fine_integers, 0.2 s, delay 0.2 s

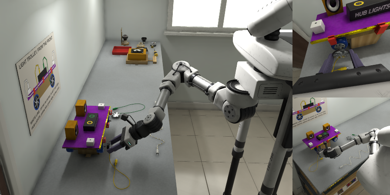R 781 -22 87, 81 -8 -58, -10 -99 0, 50. Base. Camera 724 983 868, -8 -88 -47, -100 8 2
78096,-2249,8670,27516,-1442,14140,5015,0,0,0

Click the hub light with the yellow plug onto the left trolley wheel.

79090,-2303,8674,27520,-1438,14138,3800,0,-2,0
